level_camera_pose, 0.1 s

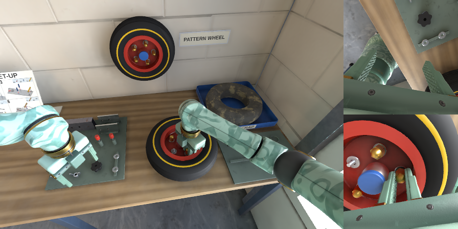R 64 574 344, 1 100 0, 57 0 -82, 17. L -276 488 224, 0 100 -1, 51 0 86, 87. Base. Head -9 47. Camera 675, 0 73 68, 100 0 0
R516643336501600500557500418017 L431622306500600499551500586087 B500500500 E500500

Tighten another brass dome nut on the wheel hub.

R516644336501600500557500418012 E499500
